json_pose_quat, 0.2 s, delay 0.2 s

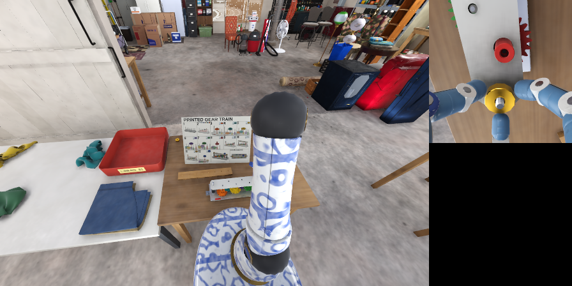R 359 -161 117, 1 -1 -100, 79 -61 1, 32, tips 0 -24 147, 20 12 147, -21 13 146. Base. Camera 19 142 779, 68 -8 -73, -11 -99 0
{"arm": {"position": [0.359, -0.161, 0.117], "rotation": [0.006, 0.898, 0.440, 0.002], "gripper": 0.032, "thumb": [0.000, -0.024, 0.147], "index": [0.020, 0.012, 0.147], "middle": [-0.021, 0.013, 0.146]}, "base": [0.000, 0.000, 0.000]}

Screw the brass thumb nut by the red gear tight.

{"arm": {"rotation": [0.006, 0.910, 0.414, 0.001], "gripper": 0.012, "thumb": [0.000, -0.020, 0.146], "index": [0.015, 0.009, 0.147], "middle": [-0.016, 0.009, 0.146]}}
